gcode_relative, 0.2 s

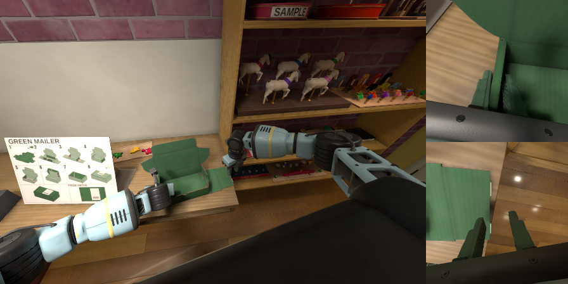R 507 -256 38, -1 1 -100, 26 -97 -1, 36. L 536 102 26, 68 13 -72, -2 -98 -19, 18. Base. Camera 115 -26 632, 71 -23 -67, -30 -95 0

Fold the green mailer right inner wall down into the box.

T1 G91 G1 X1.1 Y-2.8 Z-3.0 A-0.3 B0.2 C-1.1 S32.6
T2 G91 G1 X0.0 Y0.0 Z0.0 A0.0 B0.0 C0.0 S16.8
